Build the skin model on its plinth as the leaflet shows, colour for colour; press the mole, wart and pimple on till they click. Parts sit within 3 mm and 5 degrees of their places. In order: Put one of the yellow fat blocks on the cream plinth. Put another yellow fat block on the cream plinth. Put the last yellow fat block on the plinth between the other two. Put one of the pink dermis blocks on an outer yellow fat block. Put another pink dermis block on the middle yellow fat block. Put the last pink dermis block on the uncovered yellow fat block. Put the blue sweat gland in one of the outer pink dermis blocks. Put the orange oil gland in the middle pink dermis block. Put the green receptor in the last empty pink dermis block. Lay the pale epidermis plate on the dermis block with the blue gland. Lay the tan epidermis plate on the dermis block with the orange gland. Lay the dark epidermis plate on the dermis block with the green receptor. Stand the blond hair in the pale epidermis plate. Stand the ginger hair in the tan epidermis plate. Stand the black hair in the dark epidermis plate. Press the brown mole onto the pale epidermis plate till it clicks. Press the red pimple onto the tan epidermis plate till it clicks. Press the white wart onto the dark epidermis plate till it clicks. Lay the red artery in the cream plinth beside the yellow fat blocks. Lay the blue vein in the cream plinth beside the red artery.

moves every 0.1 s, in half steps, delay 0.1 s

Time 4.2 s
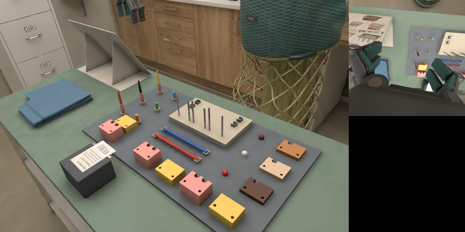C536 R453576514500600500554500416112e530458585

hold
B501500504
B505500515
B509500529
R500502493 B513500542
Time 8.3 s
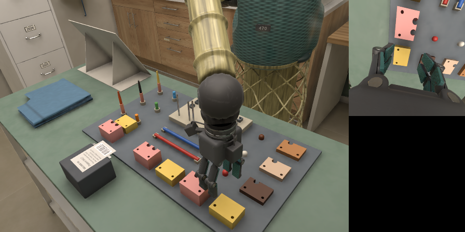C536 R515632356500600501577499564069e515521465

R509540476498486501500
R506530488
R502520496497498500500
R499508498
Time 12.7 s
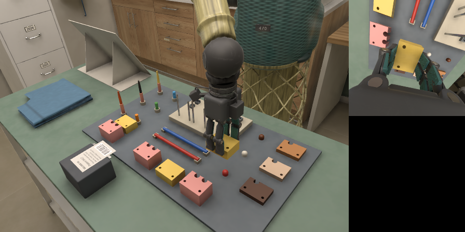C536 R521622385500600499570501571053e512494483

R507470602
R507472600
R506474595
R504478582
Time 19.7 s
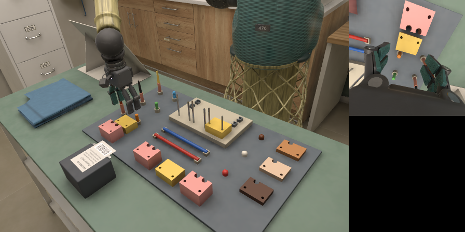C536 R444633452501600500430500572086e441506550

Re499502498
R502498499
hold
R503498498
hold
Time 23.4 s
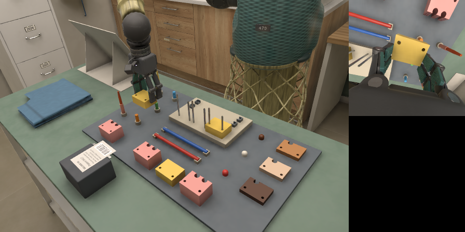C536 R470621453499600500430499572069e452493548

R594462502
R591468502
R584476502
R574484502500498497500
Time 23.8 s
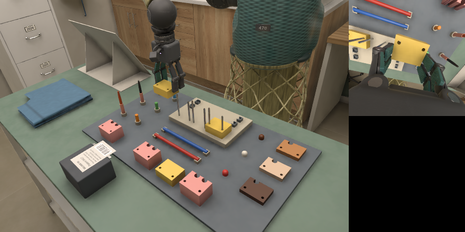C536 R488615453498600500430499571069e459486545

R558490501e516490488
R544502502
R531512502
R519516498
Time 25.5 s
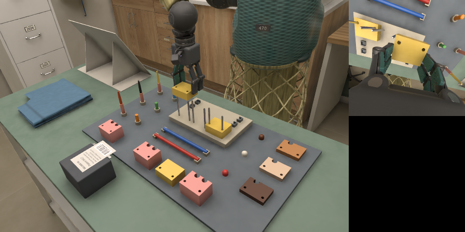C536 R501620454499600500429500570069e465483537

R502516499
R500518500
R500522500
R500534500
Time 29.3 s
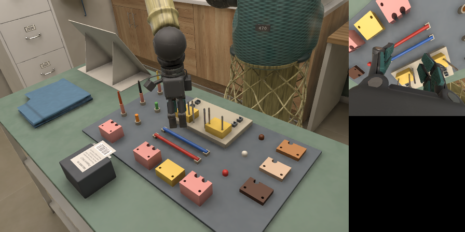C536 R490627412500600501515499599069e480493504

R475532404498562501500
R476532408498560501500
R479528418498552501500
R481526434498544501500
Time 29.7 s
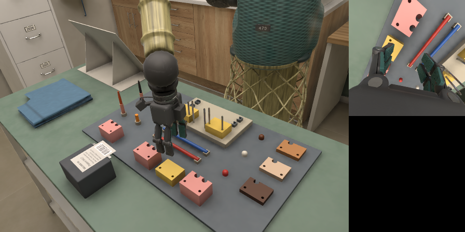C536 R485634392501600501556499583069e487504488

R484526452497532502500
R492528466497522502500
R497526482498512501500
R498522494
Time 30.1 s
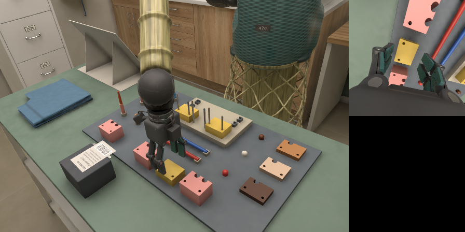C536 R483639385500600500570500572069e490510482

R497512500
hold
hold
hold
hold
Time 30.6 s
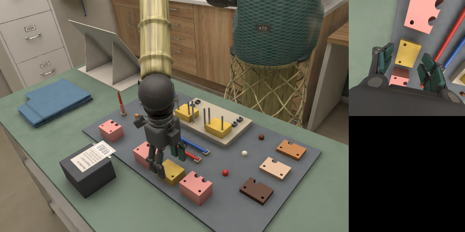C536 R482641384500600500570500571069e490512481

R501504502
R501512502
R501522502
R503526500500502500500
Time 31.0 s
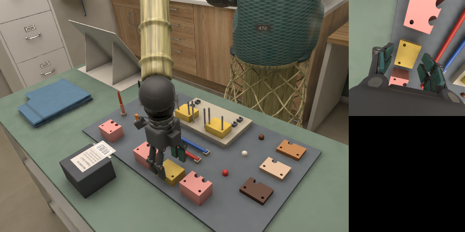C536 R482644385500600500570500571069e490514480

R503522500
R500514500
R500506500
hold
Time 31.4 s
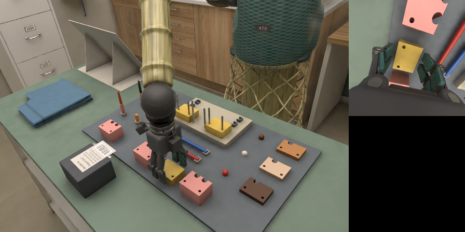C536 R482647385500600500571500571069e490516479

R500500500500500500474
hold
hold
hold
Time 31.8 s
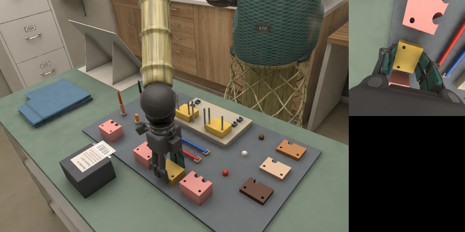C536 R482647384500600500571500571053e490516479

hold
hold
R501486502
R505470506
R515456526
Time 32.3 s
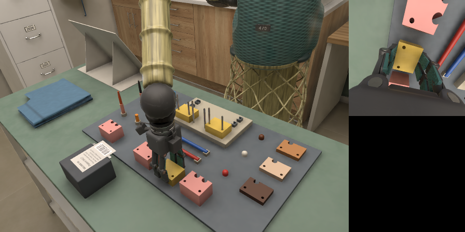C536 R482646385500600500571500571053e490513480

R527448550
R536442568
R541442579
R542444583e510422560
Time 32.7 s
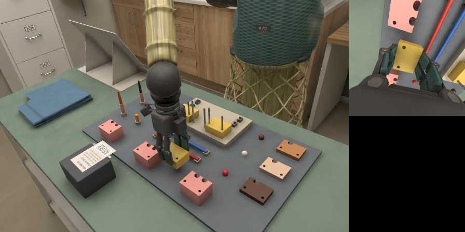C536 R488636394500600499571501571053e492502487

R542444583
R545444584
R545444584
R545446584
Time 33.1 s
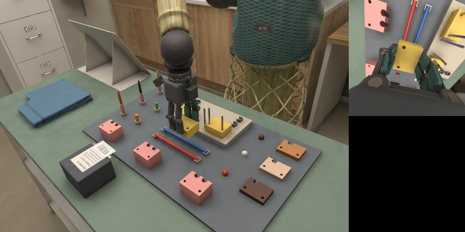C536 R497624412500600499571501571053e496484500

R543452581
R538464571
R534476562
R526492548
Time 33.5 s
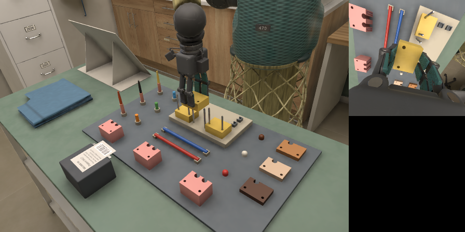C536 R506614429500600499571501571053e502471514

R518504534
R510514517
R505516506
R501512502
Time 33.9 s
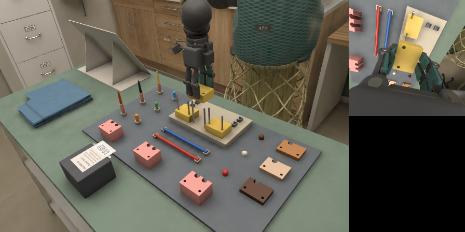C536 R511615437500600500571500571053e504468517

hold
hold
hold
hold
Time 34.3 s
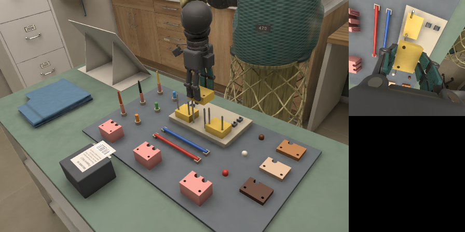C536 R511616438500600500571500571053e504468517

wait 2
R500504500
R500510500
R500516500
R500518500
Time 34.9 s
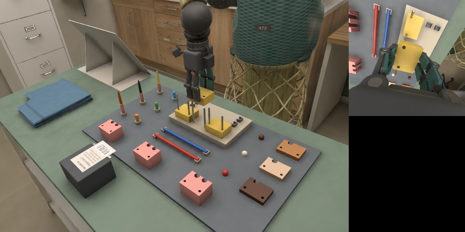C536 R511617438500600500571500571053e504469516

R500518500
R500516500
R500518500
R501522502
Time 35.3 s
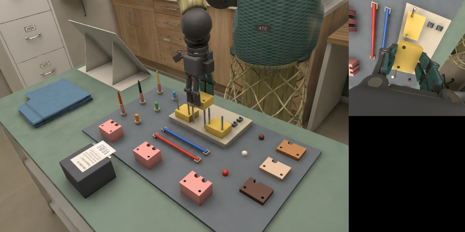C536 R510621437500600500571500571053e504471513

R502534499
R502544499
R500554500
R500556500
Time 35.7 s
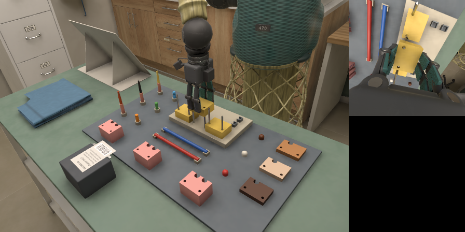C536 R511629437500600500571500571053e504474508

R501550502
R501538502
R500524500
R500514500
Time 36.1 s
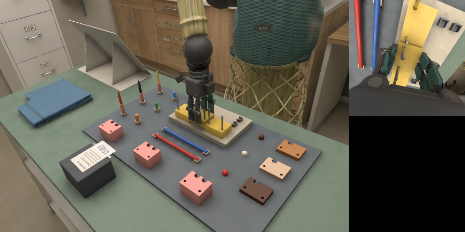C536 R511640437500600500571500571053e504480500

hold
hold
hold
hold
hold
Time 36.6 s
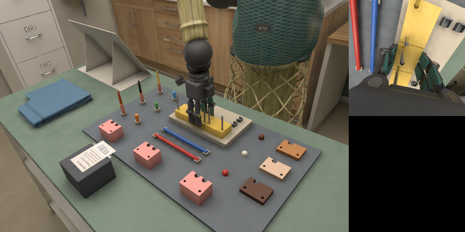C536 R511642437500600500571500571053e504481499

R500500500500500500510
hold
hold
hold
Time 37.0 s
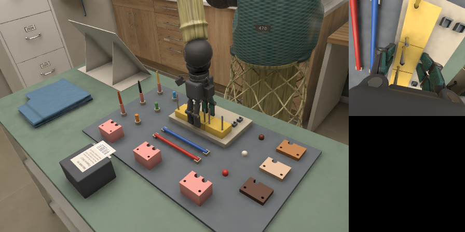C536 R510642437500600500571500571064e504481499

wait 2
R503490500
R503474500
R500448500
R500428500
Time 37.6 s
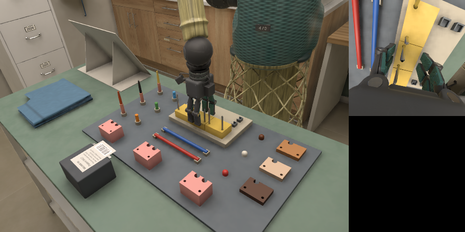C536 R511640437500600500571500571064e504480501

R499418496
R498422487500500500506
R495444459
R491472432
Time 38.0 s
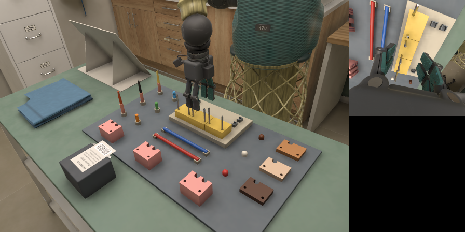C536 R510621435500600499571501571069e504472512

R489492411
R487502402
R488510404
R488518407
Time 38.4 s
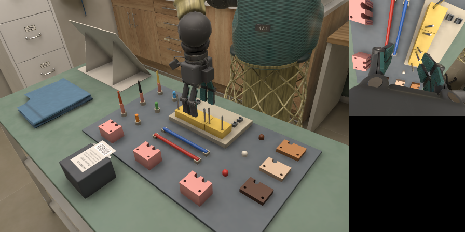C536 R508619419500600500571500571070e502478504

R487524405
R488528404
R488528404
R487528405
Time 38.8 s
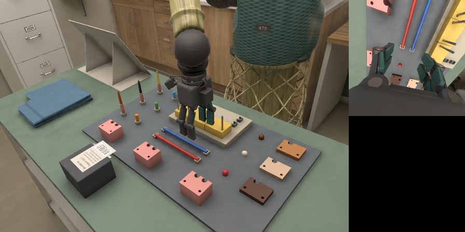C536 R505624398500600501571499571070e502491491

R487528410
R488526414
R491522427
R493520440
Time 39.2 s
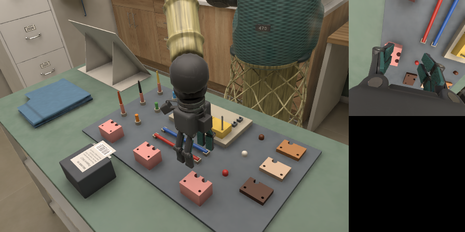C536 R502629378501600501571499571070e502506478

R495522456
R496526471498498501500
R498526484
R499518496
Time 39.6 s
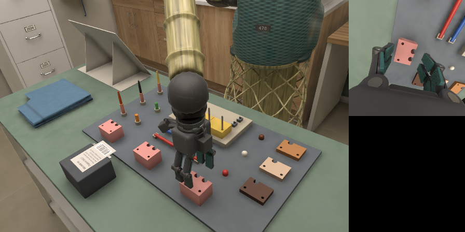C536 R500634368500600501570499571070e504517471

R500510500
hold
hold
hold
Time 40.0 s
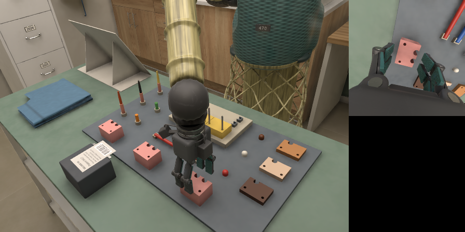C536 R500637367500600500570500571070e504519470

hold
R501506502e491504502
R501516502
R498528501499502498500
R500536500
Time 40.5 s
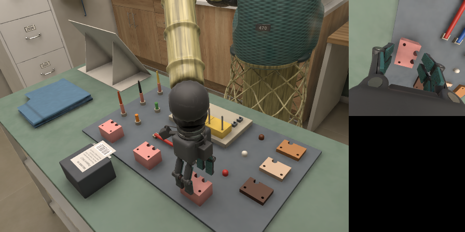C536 R500639367500600500570500571070e502521470

R500532500
R502520499
hold
R501500502
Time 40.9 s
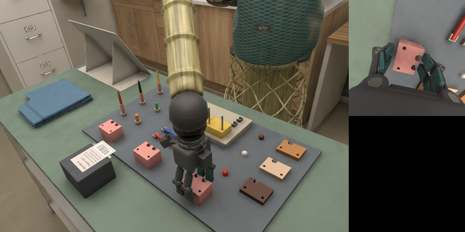C536 R500645367501600500571500571070e502524469

R500500503498500501474
hold
hold
R502498499
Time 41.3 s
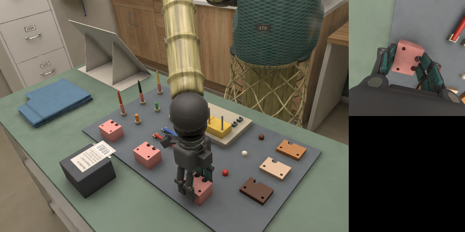C536 R500645367500600499571501571053e502523469

hold
hold
hold
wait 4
R501486502
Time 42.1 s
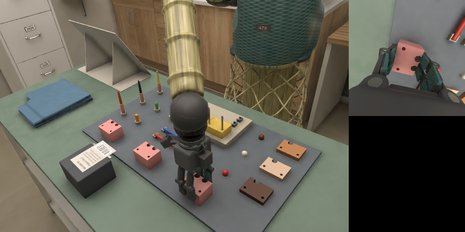C536 R500645367500600499571501571054e502523469

R502472506
R508460521
R515452541
R525448561
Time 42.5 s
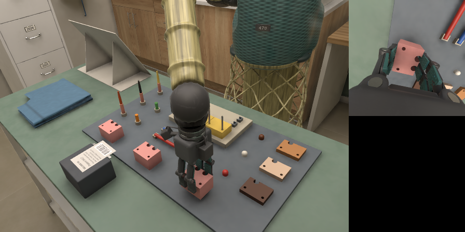C536 R501639370500600499571501571054e502518471

R531448574
R533450580
R532450583
R532450583
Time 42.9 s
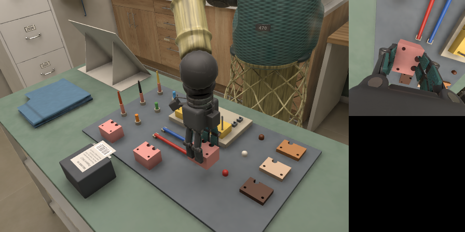C536 R508629386500600498571502571054e504500481

R533448580
R533448580
R534450582
R533456580
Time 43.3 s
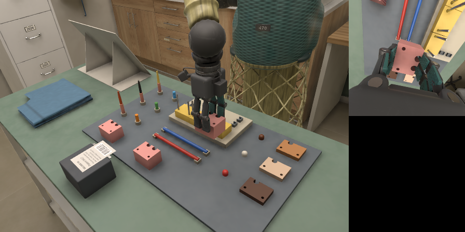C536 R515618404500600498571502571054e507484494

R531462574
R526472565
R522482553
R517498540
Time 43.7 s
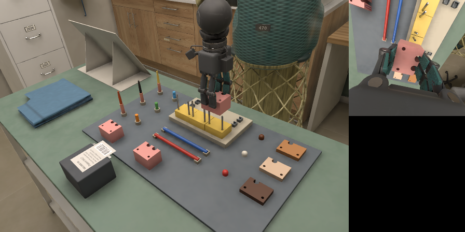C536 R522610421500600498571501571054e511471509

R512510529
R508516517
R503514508
R501508502
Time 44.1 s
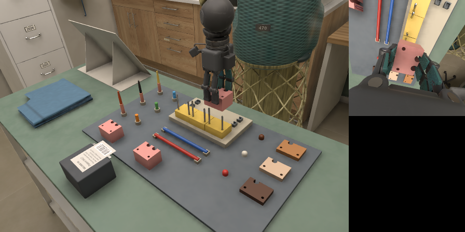C536 R523613425500600499571501571054e512470510

hold
hold
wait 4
R500506500
R500512500
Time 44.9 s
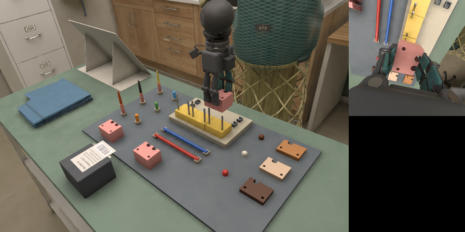C536 R523614425500600499571501571054e512470508

R500516500
R500516500
R501516502
R501518502
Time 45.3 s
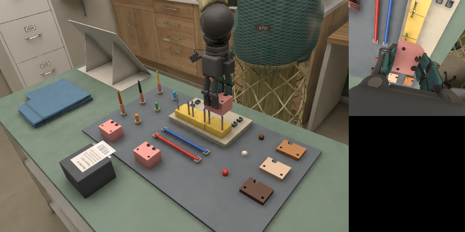C536 R523617425500600499571501571054e512472507

R500520500
R500522500
R500530500
R500540500
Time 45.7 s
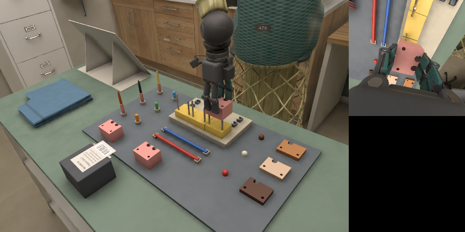C536 R523622425500600499571501571054e512474504

R500544500
R500540500
R500526500500498500500
R500514500
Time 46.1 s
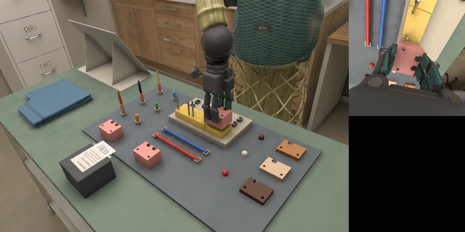C536 R523631425500600499571501571054e512478498

R500506500500500500500
hold
hold
hold
